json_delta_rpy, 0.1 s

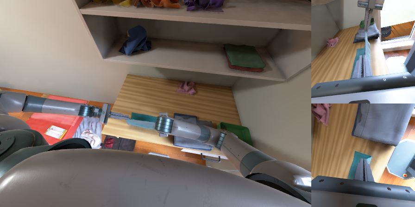R 383 8 963, 36 0 -93, -92 -17 -36, 2. L 385 269 964, 18 -86 -48, -98 -14 -12, 3. Base. Head 10 58. Camera 122 15 1642, 52 9 -85, 17 -98 0

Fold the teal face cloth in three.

{"right": {"position": {"x": -8.4, "y": -0.2, "z": -8.1}, "rotation": {"roll": 0.0, "pitch": 0.8, "yaw": 0.0}, "grip": 0.01}, "left": {"position": {"x": -8.4, "y": 0.2, "z": -8.3}, "rotation": {"roll": 0.4, "pitch": 0.4, "yaw": -0.1}, "grip": 0.01}}
